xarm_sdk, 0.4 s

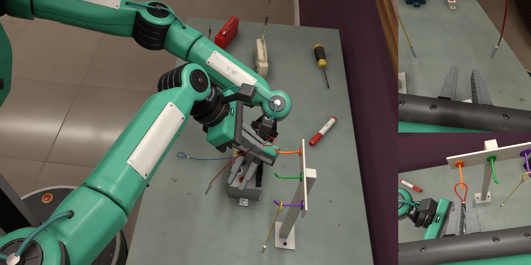R 734 -21 298, 70 1 -72, 2 -100 0, 5. L 709 -12 123, -36 -77 -53, -91 42 1, 22. Camera 675 -483 924, -8 60 -79, 99 13 0
right.set_servo_cartesian([734.2, -20.8, 298.0, -179.9, -44.3, 0.9])
right.set_gripper_position(39)
left.set_servo_cartesian([708.6, -12.2, 123.1, 179.4, -57.9, -114.2])
left.set_gripper_position(167)

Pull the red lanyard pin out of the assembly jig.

right.set_servo_cartesian([739.0, -20.4, 288.5, -180.0, -44.2, 0.9])
right.set_gripper_position(0)
left.set_servo_cartesian([719.3, 19.0, 141.6, 179.6, -57.9, -114.3])
